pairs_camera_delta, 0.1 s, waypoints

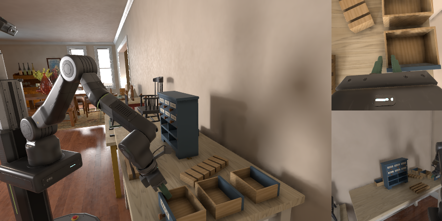R 2 296 651, 47 81 35, 36 19 -91, 24. Base. Camera 1252, -4 -98 -21

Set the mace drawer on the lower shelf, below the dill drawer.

position x=+0 y=-1 z=+0 rotation rx=+0.3 ry=+0.1 rz=+0.0 grip=-24 | base forward=+0 left=+0 turn_left=+0.0
